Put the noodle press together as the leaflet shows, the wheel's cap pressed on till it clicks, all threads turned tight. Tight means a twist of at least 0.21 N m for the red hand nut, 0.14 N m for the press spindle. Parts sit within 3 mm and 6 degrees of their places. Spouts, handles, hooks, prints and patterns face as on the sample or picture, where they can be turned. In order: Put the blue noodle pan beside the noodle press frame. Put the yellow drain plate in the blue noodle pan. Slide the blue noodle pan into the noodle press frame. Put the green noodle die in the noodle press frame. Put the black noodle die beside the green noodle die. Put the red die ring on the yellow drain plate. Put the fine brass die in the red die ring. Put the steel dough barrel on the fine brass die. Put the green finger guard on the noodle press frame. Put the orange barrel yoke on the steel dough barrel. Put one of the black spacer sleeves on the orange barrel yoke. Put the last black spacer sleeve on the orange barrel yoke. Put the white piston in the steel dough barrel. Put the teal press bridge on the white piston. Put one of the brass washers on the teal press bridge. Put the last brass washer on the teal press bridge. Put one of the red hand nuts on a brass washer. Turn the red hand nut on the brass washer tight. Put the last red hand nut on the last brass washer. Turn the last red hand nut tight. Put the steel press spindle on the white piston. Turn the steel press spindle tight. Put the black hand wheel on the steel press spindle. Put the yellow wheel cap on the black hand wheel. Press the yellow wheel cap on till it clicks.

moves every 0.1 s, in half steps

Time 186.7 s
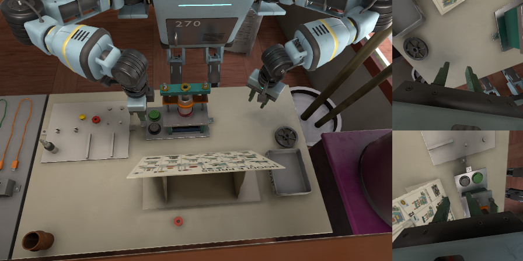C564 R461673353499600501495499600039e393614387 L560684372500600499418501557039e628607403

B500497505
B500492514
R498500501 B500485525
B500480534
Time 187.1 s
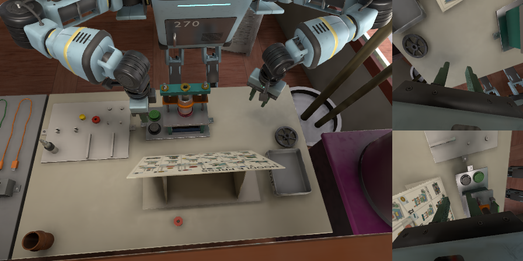C564 R463673351499600500491499600039e393614382 L561684374500600499416501554039e628607407

B500475541
B500471548
B500468554
B500466557
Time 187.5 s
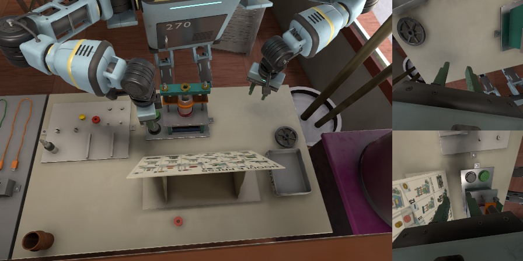C564 R468673344499600500477499597039e394614365 L562684381500600499409501541039e623607424

B501465559
B501466559
B501467557
B500469552
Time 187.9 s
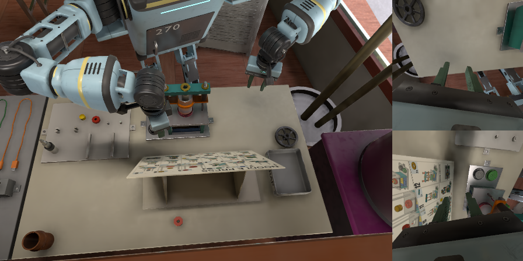C564 R476673337499600500460499592039e400614344 L561684390501600499403501524039e614607444

R500500500 B500472547
B500476541
B500480533
B500486524
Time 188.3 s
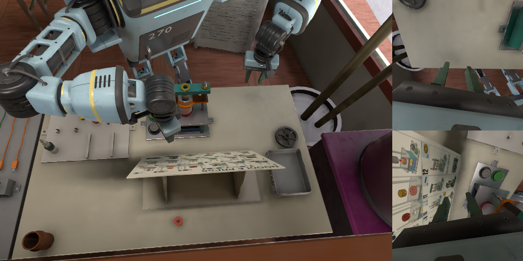C564 R482673333499600500449499586039e405614331 L560684397501600499401501511039e605607456

B500492514
hold
hold
hold
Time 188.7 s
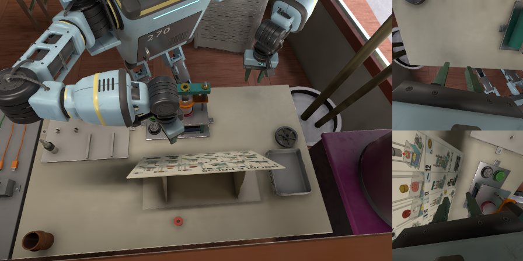C564 R483673332499600500446499584039e407614328 L560684398501600499400501509039e604607459

hold
hold
R500502488501502497500
R503498473500504493500
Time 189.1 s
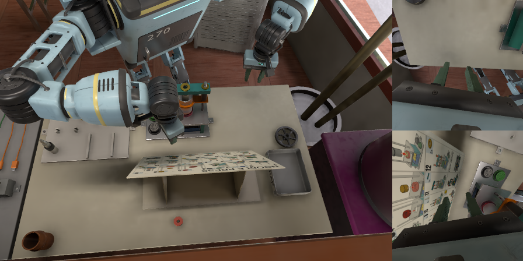C564 R483673331500600500447500585039e406614328 L560684398501600499400501509039e604607459

R504478456500506488500
R504454442500508484500
R505432437502510480500
R505422437503512477503
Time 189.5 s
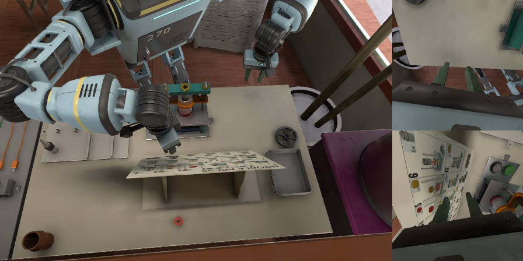C564 R484664320511599501452504588039e402614329 L560684398501600499400501509039e604607459

R505418437501512478500
R503420433501512478500e488484507
R501430426504512479500e494484506
R500442417506512478504
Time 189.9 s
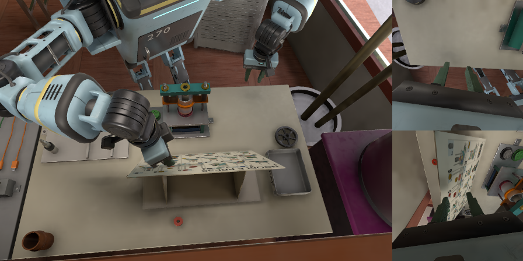C564 R485647305528596502462509592042e399610330 L560684398501600499400501509039e604607459

R499474410505510476500
R496504405503512477503
R497540414506512478500
R500564428506510478500
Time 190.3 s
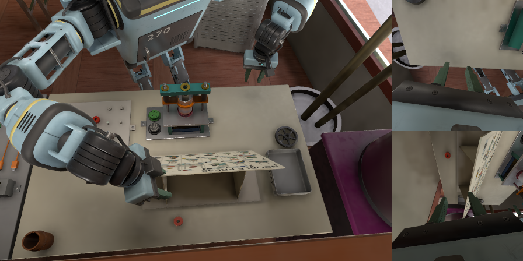C564 R485647285544590503472510595049e401615329 L560684398501600499400501509039e604607458

R502582443506510478500
R504588456506512478500
R506594466506512478500
R509596476508510477500e490550503
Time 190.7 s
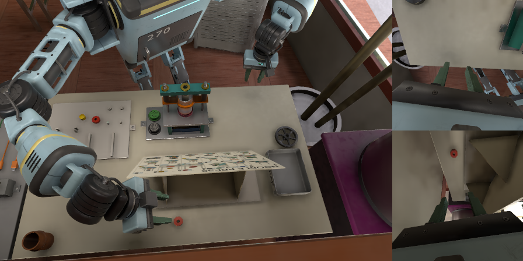C564 R486666275559581503481509598049e400627328 L560684398501600499400501509039e604607459

R512598484508508477500
R513598490508510477500
R514600496510510478500
R513596499510508478500
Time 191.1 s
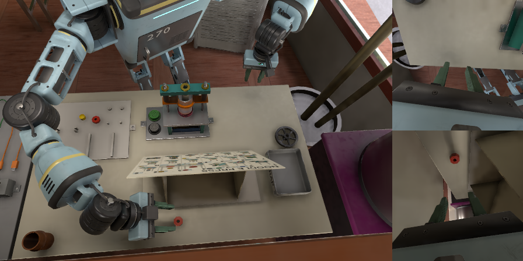C564 R488688273572569504490505599049e400639329 L560684398501600499400501509039e604607458

R514590501509506479500
R514580504508506482500
R509560504505506488500
R504538502503504494500
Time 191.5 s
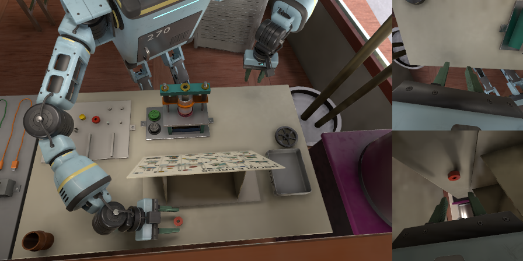C564 R491705273581559504495500600049e403652331 L560684398501600499400501509039e604607458

R504522502
R501516502
R500508500
R500502500499500498500
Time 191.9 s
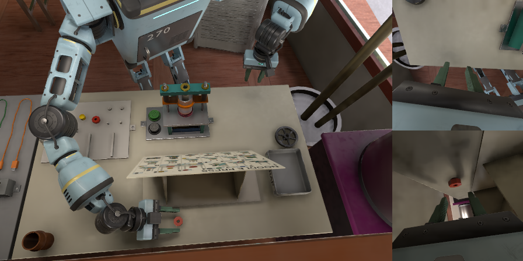C564 R491709273581558504495499600049e404654331 L560684398501600499400501509039e604607458

hold
R500500500
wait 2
R500508500
R501518502500498500500
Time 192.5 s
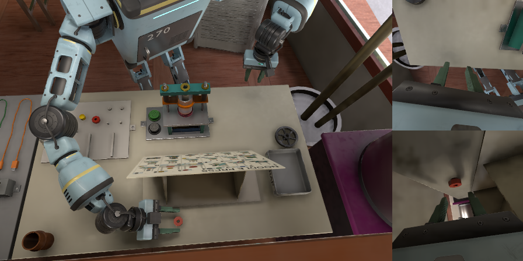C564 R491709273582557504495500600049e404655331 L560684398501600499400501509039e604607458

R503530501501496502500
R503536501501496502500
R500530500
R500522500
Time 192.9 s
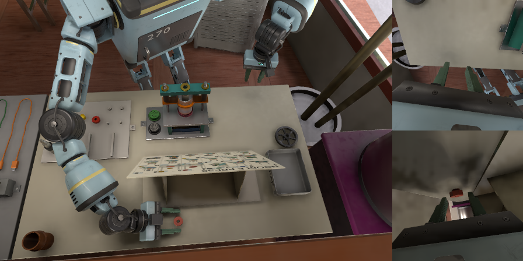C564 R492716274581558506493499600049e409658332 L560684398501600499400501509039e604607458

R500512500
hold
hold
R500500500500500500460
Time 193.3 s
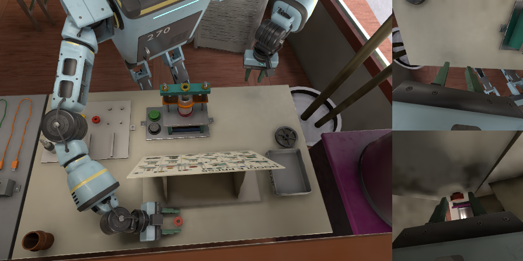C564 R492717274581558506493499600048e410659332 L560684398501600499400501509039e604607458

R500500500500500500460
R500500500500500500460
R500500500500500500471
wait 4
R500492500
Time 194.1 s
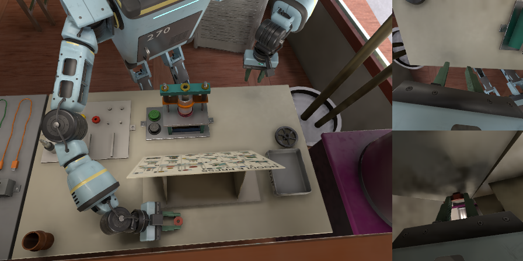C564 R492717274581558506493499600029e410659332 L560684398501600499400501509039e604607458

R498482501
R496460500500498500500
R492442502500496500500e474462492
R490418503500494500500e467450491
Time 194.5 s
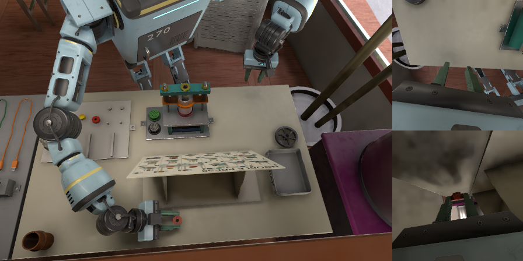C564 R491709274581558507492500600029e406654331 L560684398501600499400501509039e604607458

R489404504501494502500
R487396505501492502500
R490394506500492500500
R494394506500492500500
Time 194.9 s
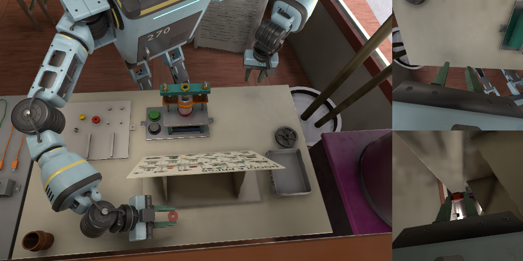C564 R488687275580559511487499599029e399643330 L560684398501600499400501509039e604607459

R496394505500492500500
R501396509500494500500
R505398513500494500500
R513400523500492500500
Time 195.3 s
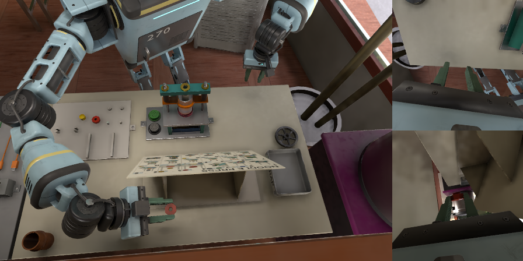C564 R488664277579559515482499598029e397634329 L560684398501600499400501509039e604607459

R523406535501492502500e503458498
R533424557500494500500e493464500
R535448577500494500500e481478507
R533470592500492500500e474488511
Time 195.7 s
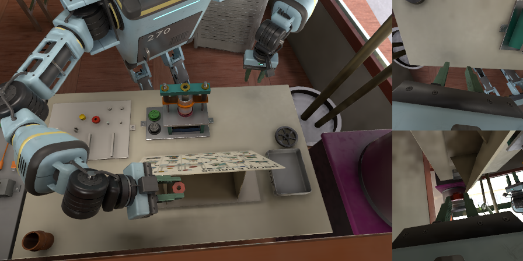C564 R495648289578560519477499597029e396627329 L560685398501600500400501509039e604608458

R528478600499492498500
R522492603502492499500
R520492602502492499500
R517494606502492499500
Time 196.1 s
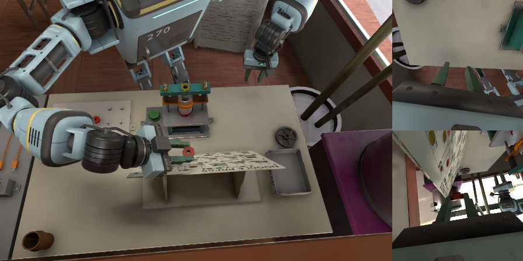C564 R500644311577559523471499596029e390626332 L560684398501600499400501509039e604607458

R515496607500492500500
R514496605500494500500
R515496607502494499500e495488503
R517498606502492499500e500486500
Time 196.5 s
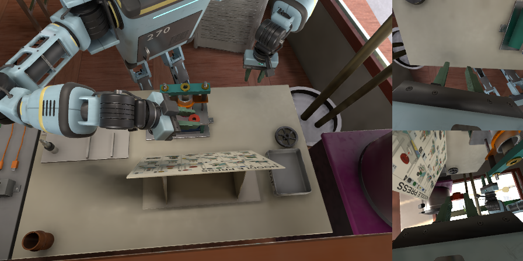C564 R503644334576559527467499594029e387624333 L560684398501600499400501509039e604607458

R519502605500492500500
R521504604500492500500
R522508603502492499500
R525512594502494499500
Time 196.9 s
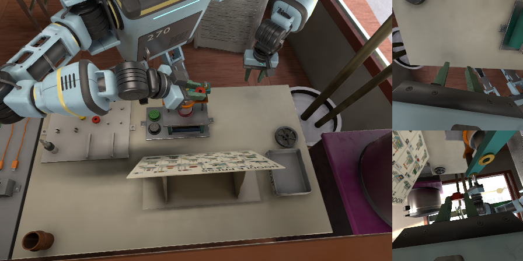C564 R508645357575559531462499592029e391622331 L560684398501600499400501509039e604607459

R523514584502494499500
R517514557
R510514533500498500500e518490494
R505514516500498500500
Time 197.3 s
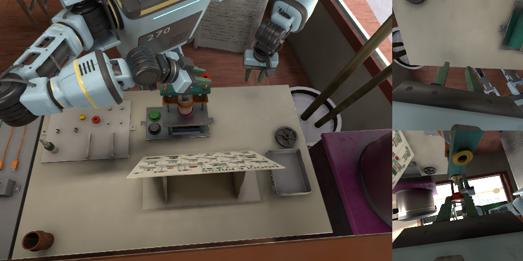C564 R511648371574558534459499591029e397620329 L560684398501600499400501509039e604607459

R501512506
R501508502
hold
hold
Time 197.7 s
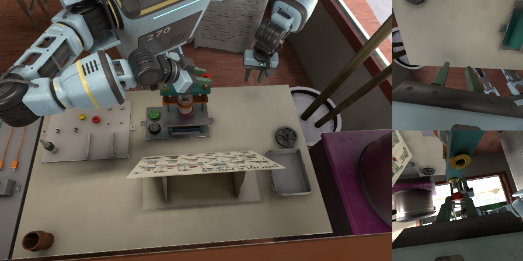C564 R512649372574558534458499591029e398621329 L560684398501600499400501509039e604607458

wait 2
R502504499
R503508498
R503510498
R502510499
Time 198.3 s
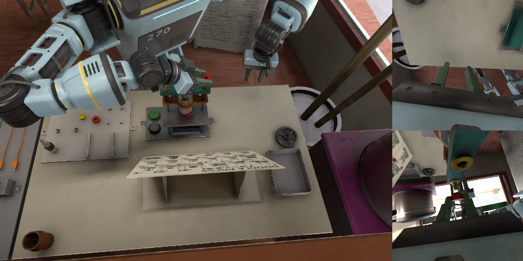C564 R512651371574558534458499591029e399621329 L560684398501600499400501509039e604607458

R500510500
R498510501
R498512501
R500512500
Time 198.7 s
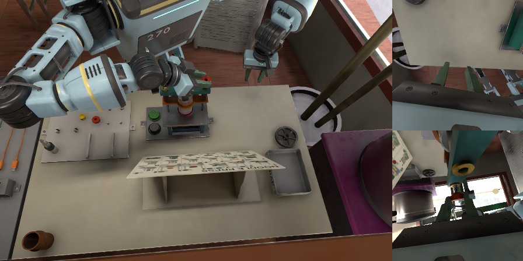C564 R512653372574558534459499591029e398622329 L560684398501600499400501509039e604607458

R500512500
R500512500
R500510500
R500510500
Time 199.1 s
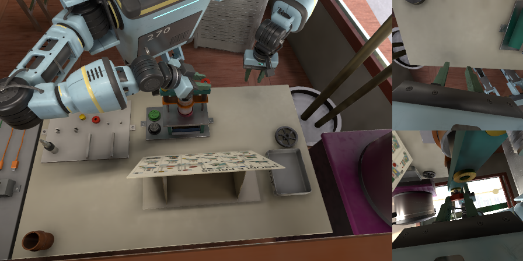C564 R512656372574558534458499591029e398624329 L560684398501600499400501509039e604607458

R500500500
hold
hold
hold
hold
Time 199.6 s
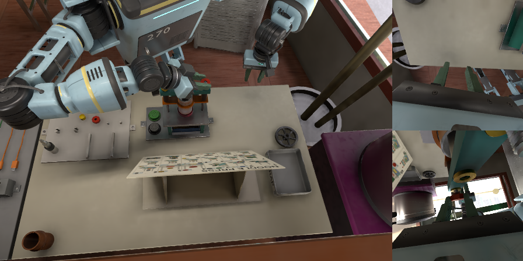C564 R512656372574558534458499591029e398624329 L560684398501600499400501509039e604607458

hold
R502500499500500500515
hold
hold
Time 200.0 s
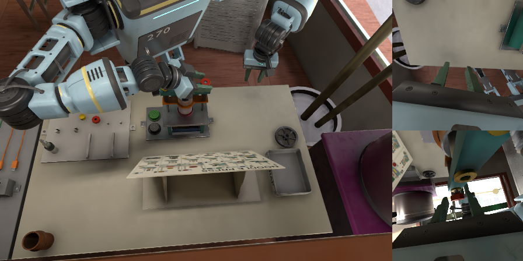C564 R512656372574558534458499591044e399624329 L560684398501600499400501509039e604607458

hold
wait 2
R494490497 L493492495500498500500
R484478493 L481482490500494500500
R469460486 L466466481500488500500
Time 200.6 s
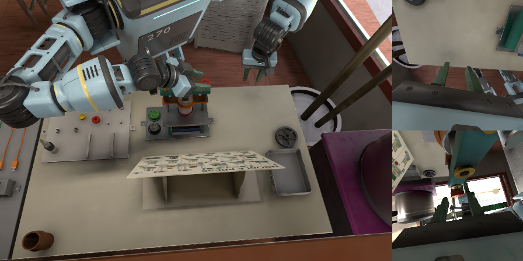C564 R510652370574558534458499591044e397623329 L557682396501600499400501506039e603606457

R453448479498500501500 L453450474500484500500
R441458470488494507500 L443436469500480500500
R433480465479488515500 L439428466500478500504e460448454
R429504460473484518500 L439428466500478500500
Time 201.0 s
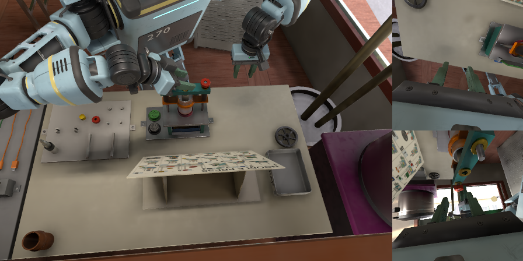C564 R496645363568567531453506588044e386621334 L544667389501600499400501490043e596597448

R426522460473484518500 L438430464500478500503
R427536461474484519500 L432432463501478502500
R428542463475484521500 L430436462501478502504
R427544466477482520500e465502523 L428444459500478500500e438460453
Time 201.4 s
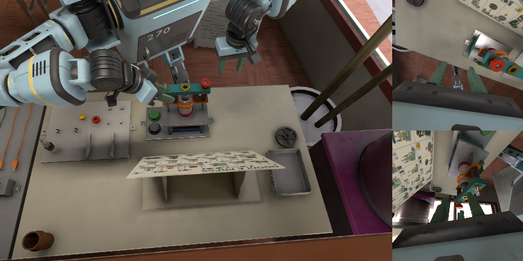C564 R480653355553581525441515579044e376622339 L529653381500600500404500473050e585588437

R428546468477482520500 L425452458500480500500e432462454
R429550469477482520500 L425464458500480500500e432472454
R430554471480480521500 L432478463500482500500e440486456
R432552470481480523500 L452492472498488501500e457492469
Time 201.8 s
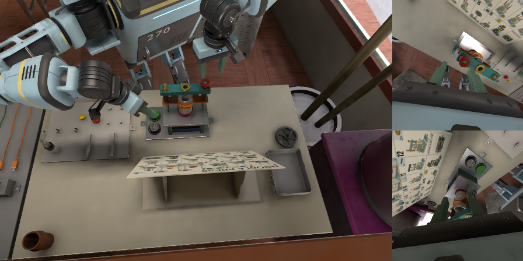C564 R464664348537591518427517566044e369624344 L513646373501600500408501460050e571582427

R431552473481480523500 L472504484498492501500
R432550475481478523500 L489510493
R429550474484478523500 L495510496
R428550472484478523500
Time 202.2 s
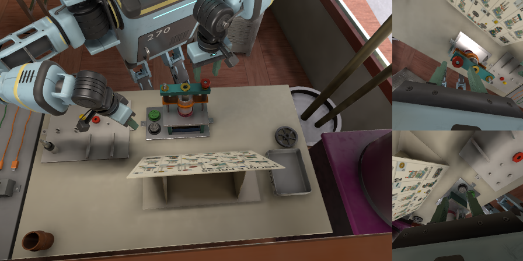C564 R449675342518598510415511551044e364627349 L511648371500600499409500458050e567582424

R430548471484480523500
R434542474487480521500
R440536477490482519500
R457526481493488516500
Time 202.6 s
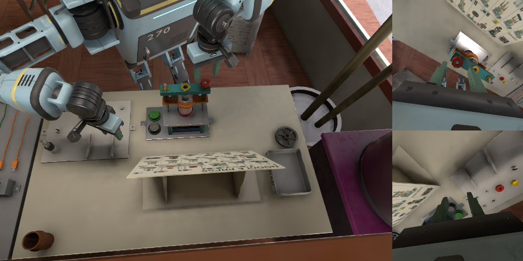C564 R435684337503600502407501538044e359628353 L511647371500600499409500458050e567582424

R474514487494492510500
R488506495
R497502499
hold
hold
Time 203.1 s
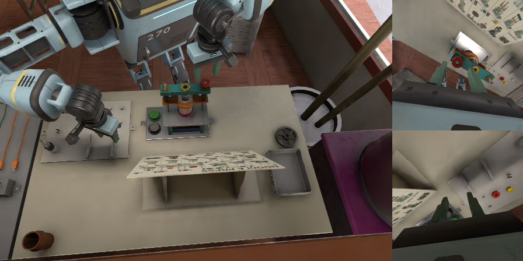C564 R433685336499600501406499535044e358629354 L511647371500600499409500458050e567582424

L500510500
L500520500
L500530500502498499500
L500534500
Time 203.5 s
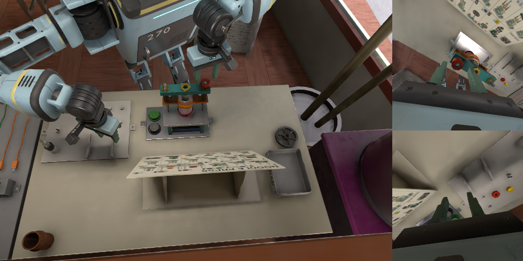C564 R433685336500600501406499535044e358629354 L511651371501600500410501457050e567584423

L500530500
L500522500
L500512500
hold
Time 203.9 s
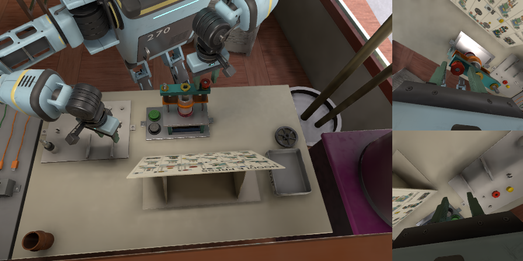C564 R433685336500600501406499535044e358629354 L511656371501600500410501457050e568586421

hold
L500500500498500501460
L500500500500500500460
L500500500500500500460
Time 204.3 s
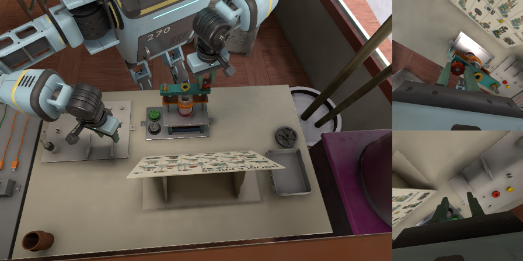C564 R433685336500600501406499535044e358629354 L511656371501600500410501457029e568586421

L500500500500500500470
hold
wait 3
L499500498500542500500e505510497
L499500498500586500500
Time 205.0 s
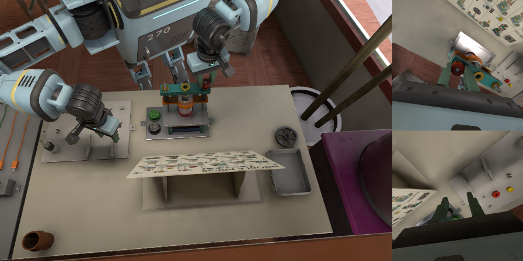C564 R433685336500600501406499535044e358629354 L511656371501600500405501469029e568587421

L499500498501602502500e513528490
L499500498501602502500
L499500498500602500500
L499500498500604500500e512528493
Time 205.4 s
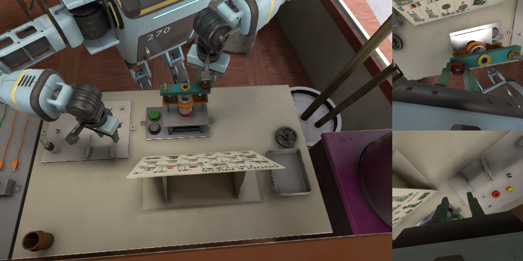C564 R433685336500600501406499535044e358629354 L511656371501600500410501544029e572594419

L499500498500604500500
L499500498500604500500e507526492
L499500498500602500500
L499500498500602500500e504526491
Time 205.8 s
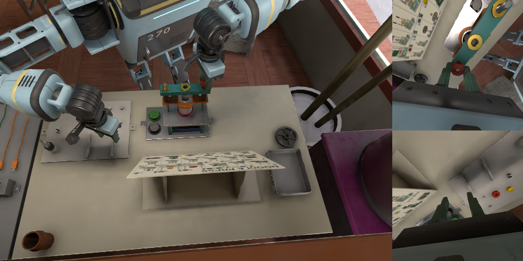C564 R433685336500600501406499535044e358629354 L511657371501600500467500594029e573599418

L499500498500604500500
L499500498500604500500e504518495
L499500498500602500500
L499500498500602500500
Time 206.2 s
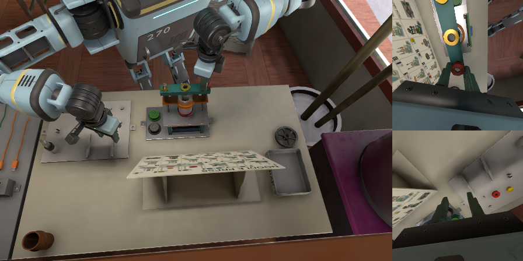C564 R433685336500600501406499535044e358629354 L511657371501600500542500591029e574604416

L500500500500602500500e501518495
L500500500499602498500
L500500500499604498500
L500500500500602500500
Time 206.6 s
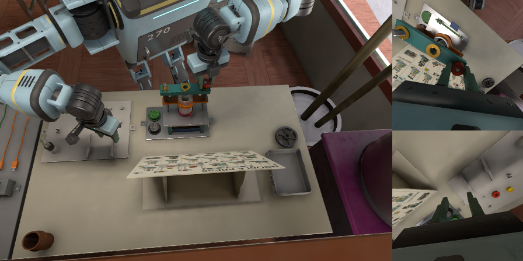C564 R433685336500600501406499535044e358629354 L511657371501600500594500534029e575609415

L500502500500602500500e500514496
L502502499499602498500
L502502499499602498500
L502502499499596498500
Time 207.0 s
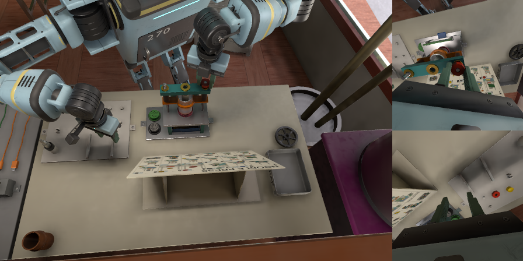C564 R433685336500600501406499535044e358629354 L511657371500600499591500459029e575613414

L502502499499560498500e499506498
L502502499499520498500
hold
hold
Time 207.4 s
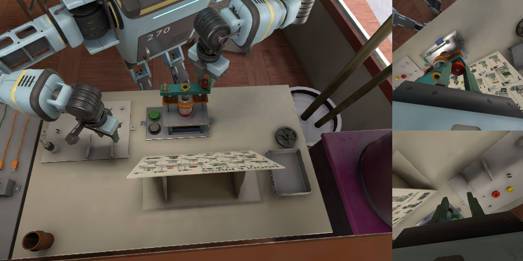C564 R433685336500600501406499535044e358629354 L511657371500600500577500436029e575614414

L502500499500454500510
L502500499500408500500e500482504
L502500499499390498500
L500500500499390498500
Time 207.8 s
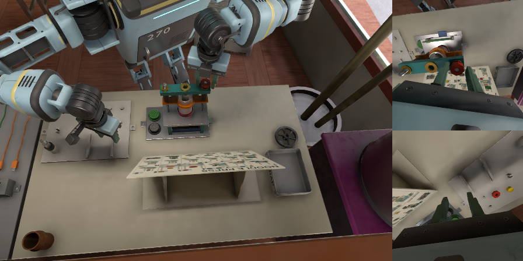C564 R433685336500600501406499535044e358629354 L511657371501600499599499486039e575611415

L498500501500390500500e498480504
L500500500500390500500
L500500500500390500500e499478505
L500500500498390501500
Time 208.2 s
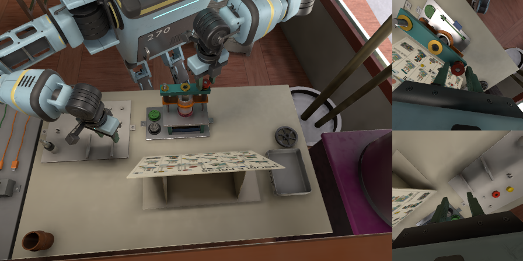C564 R433685336500600501406499535044e358629354 L511657371501600500577499564039e574607415

L500500500500390500500e497478506
L500500500500390500500
L500500500500390500500e497478506
L500500500500390500500e499474510
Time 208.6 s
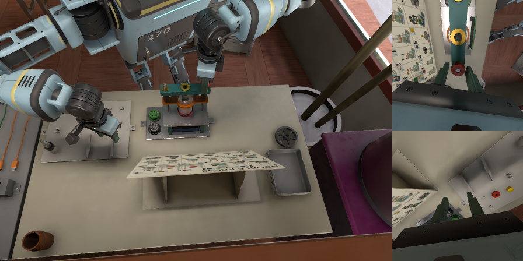C564 R433685336500600501406499535044e358629354 L511657371501600500504500600039e574602417

L500500500500390500500
L498500501500392500500e493472508
L498500501498392501500
L500498500498390501500e491472508
